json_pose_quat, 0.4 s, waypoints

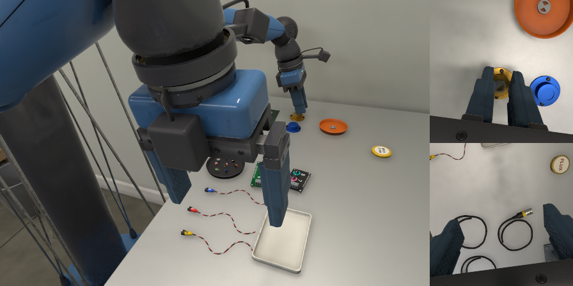R 486 -110 264, 8 11 -99, 99 11 9, 94. L 389 494 38, 29 4 -96, 14 -99 0, 20. Base. Camera 597 -280 469, -46 68 -57, 85 51 -8
{"right": {"position": [0.486, -0.110, 0.264], "rotation": [0.005, -0.665, -0.744, -0.067], "gripper": 0.094}, "left": {"position": [0.389, 0.494, 0.038], "rotation": [0.010, -0.987, -0.071, -0.147], "gripper": 0.020}, "base": [0.000, 0.000, 0.000]}

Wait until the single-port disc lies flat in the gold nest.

{"left": {"position": [0.364, 0.491, 0.082], "rotation": [0.016, -0.973, -0.070, -0.221], "gripper": 0.048}}
